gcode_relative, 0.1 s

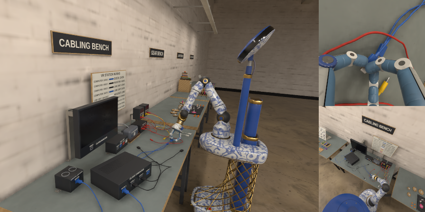R 446 183 29, 25 49 -84, 96 -1 28, 8, tips 0 -16 133, -3 -2 127, -12 11 133. Base. Camera 98 1671 702, 30 -92 -24, -95 -32 6

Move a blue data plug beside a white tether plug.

G91 G1 X-2.7 Y-11.6 Z0.6 A0.1 B0.4 C1.2 S0.0
M100 (thumb) 0.0 -0.8 1.1
M100 (index) 2.2 1.5 2.3
M100 (middle) -1.4 1.4 1.9
